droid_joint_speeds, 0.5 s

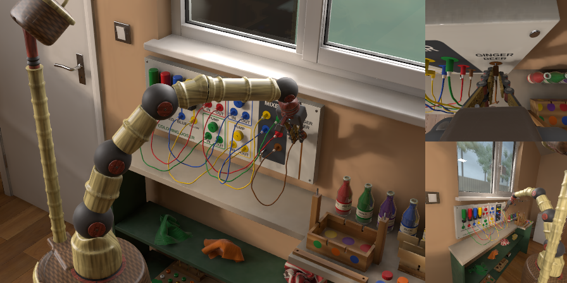R joints 13 21 12 67 21 58 -45, 790 -87 259, 45 22 -87, 41 -91 -2, 12. Torso joints 21. Base. Camera -512 -1530 1346, 47 73 -50, 84 -54 0

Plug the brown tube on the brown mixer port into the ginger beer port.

[0.01, 0.13, -0.04, -0.13, 0.09, 0.09, 0.02, 0.98, 0.000, -0.001, 0.000, -0.001]
